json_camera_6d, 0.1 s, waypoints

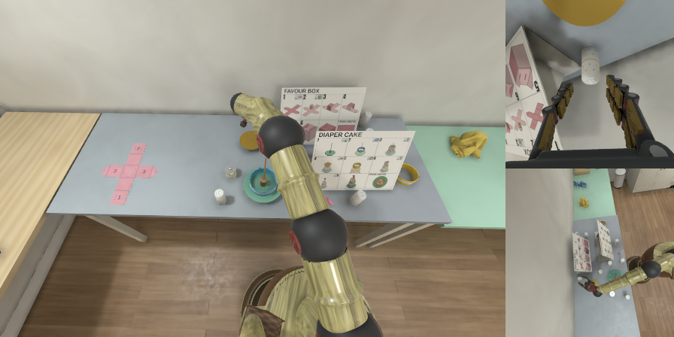R 54 -293 1092, 38 -10 92, -83 -48 29, 62. Base. Camera 1779, 0 -52 -85
{"arm": {"position": [0.054, -0.293, 1.092], "rotation": [-0.409, 0.873, 0.266, -0.829, -0.477, 0.292], "gripper": 0.062}, "base": [0.000, 0.000, 0.000]}

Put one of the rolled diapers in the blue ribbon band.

{"arm": {"position": [0.058, -0.293, 1.109], "rotation": [-0.409, 0.873, 0.266, -0.829, -0.477, 0.292], "gripper": 0.062}, "base": [0.000, 0.000, 0.000]}
